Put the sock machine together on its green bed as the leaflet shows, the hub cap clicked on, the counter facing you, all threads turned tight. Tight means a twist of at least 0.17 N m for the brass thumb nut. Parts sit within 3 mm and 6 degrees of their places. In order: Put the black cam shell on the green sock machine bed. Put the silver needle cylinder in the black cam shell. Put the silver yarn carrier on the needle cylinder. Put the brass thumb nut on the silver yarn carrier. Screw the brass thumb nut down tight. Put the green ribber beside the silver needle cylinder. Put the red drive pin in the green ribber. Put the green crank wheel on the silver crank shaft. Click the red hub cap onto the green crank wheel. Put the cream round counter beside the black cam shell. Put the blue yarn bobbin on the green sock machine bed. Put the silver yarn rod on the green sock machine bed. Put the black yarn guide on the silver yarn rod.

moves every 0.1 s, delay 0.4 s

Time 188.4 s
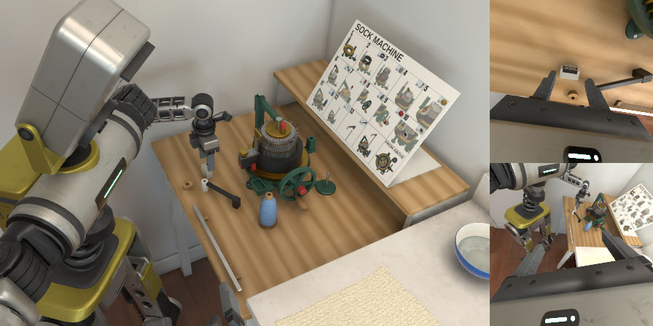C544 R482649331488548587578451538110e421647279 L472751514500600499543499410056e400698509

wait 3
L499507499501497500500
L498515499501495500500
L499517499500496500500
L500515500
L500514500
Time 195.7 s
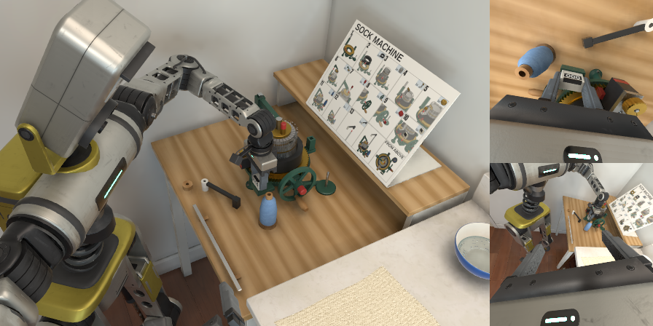C544 R482649332488548587578451538110e421647279 L512741482500600500457500590039e458677529

L500501499500500500500
hold
hold
L500501499500500500512
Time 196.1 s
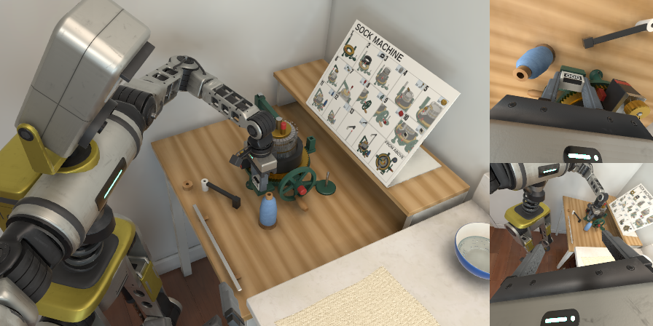C544 R482649331488548587578451538110e421647279 L512742482500600500457500590039e458678529

hold
L500501500
hold
hold
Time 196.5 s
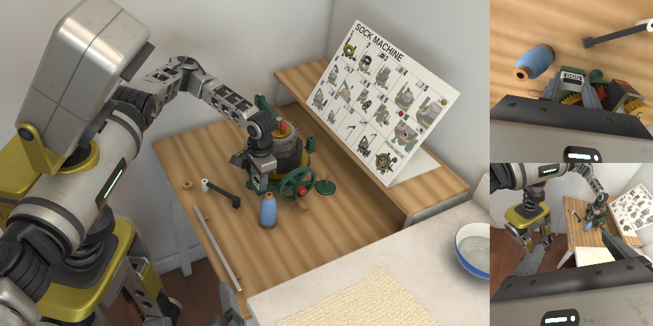C544 R482649332488548587578451538110e421647279 L512742482500600500457500590039e458678528

hold
hold
hold
hold
L500500501
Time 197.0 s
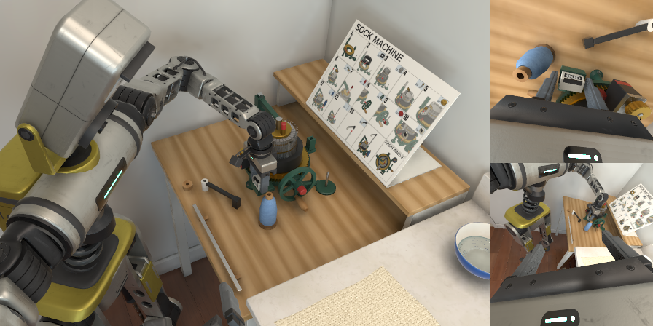C544 R482649332488548587578451538110e421647279 L512742482500600500457500590051e458678528

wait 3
Le498505499
Le494514497
Le492522494
Le493524492
L500500500500500500500e494517494
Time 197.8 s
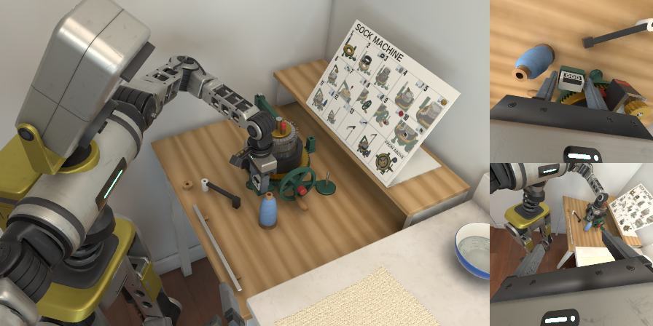C544 R482649332488548587578451538110e421647279 L512742482500600500457500590051e458678529

hold
hold
hold
hold
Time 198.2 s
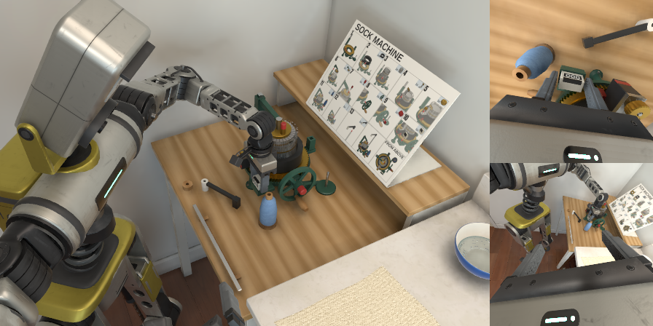C544 R482649332488548587578451538110e421647279 L512742482500600500457500590051e455686526

L500489500
L500477498
L502471493499500500500
L506472486497500500500
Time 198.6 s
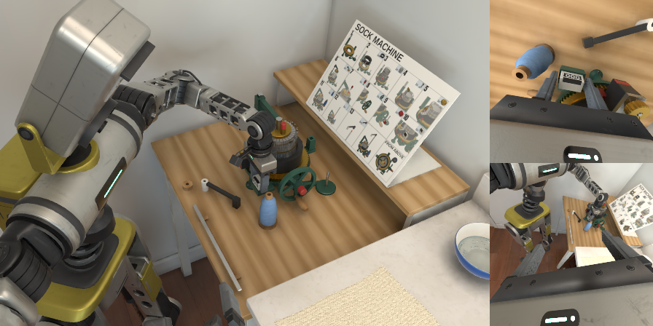C544 R482649332488548587578451538110e421647279 L512742482500600500457500590051e454688526

L511478476
L513484468500501500483
L513491468501501500500
L509499474502500500500e525513482
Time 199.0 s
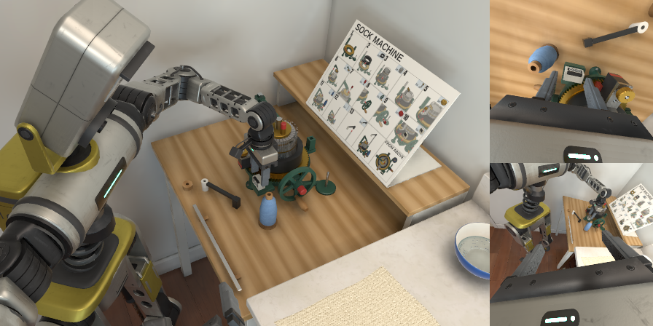C544 R482649332488548587578451538110e421647279 L513732480501600499457501590051e456685526

L504503484e515505490
L502502494e506501496
L501500499500500500500e501499499
L500500500
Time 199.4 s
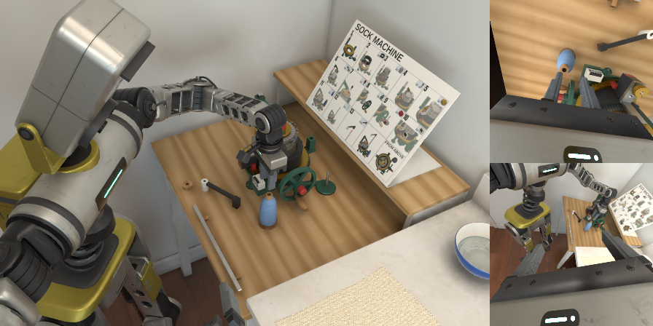C544 R482649331488548587578451538110e421647279 L517726467500600499458501591034e468690519

hold
hold
hold
L498507499e499496503
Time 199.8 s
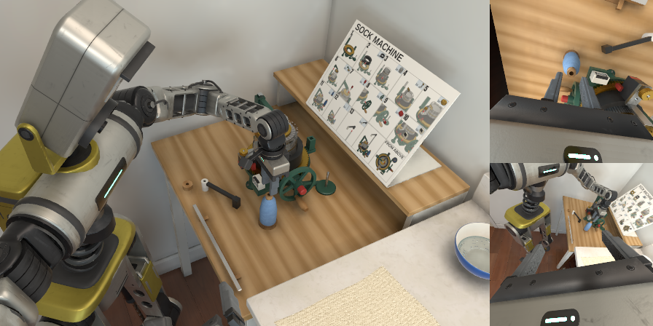C544 R482649332488548587578451538110e421647279 L518727464500600500457500590034e472691516

L497514499e498493505
L497516499e497497504
L499516499
L500514500
L499512500
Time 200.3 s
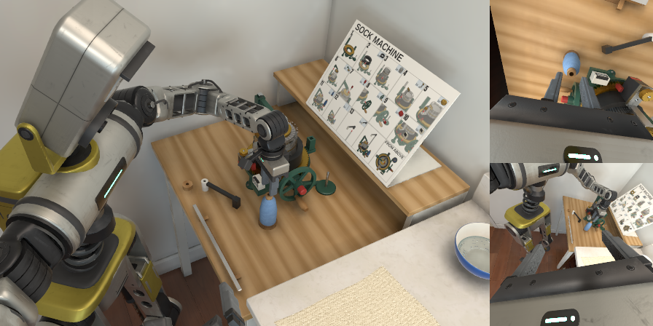C544 R482649332488548587578451538110e421647279 L518728464500600500457500590034e472690517

L499507500
hold
hold
L500500500500500500466
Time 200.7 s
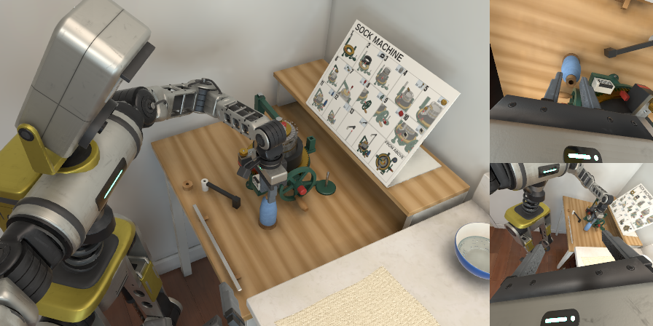C544 R482649331488548587578451538110e421647279 L517735464500600500457500590034e470690518

hold
hold
hold
hold
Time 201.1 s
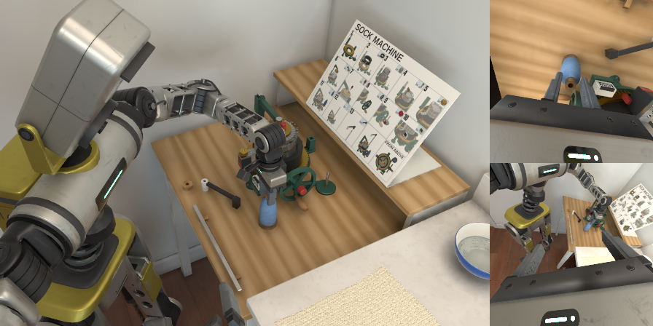C544 R482649332488548587578451538110e421647279 L517737464500600500457500590034e470691518

hold
L501490500500499500500
L505481500498498500500
L517475499492495498500
L530475499487491497500
L542475500485487496500
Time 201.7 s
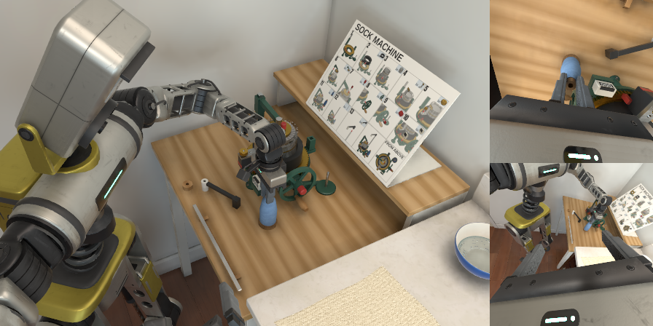C544 R482649332488548587578451538110e421647279 L517737464500600500457500590019e470691518

L549477502484485497500
L552479506486484499500
L552482511491483501500
L549486520500481503500
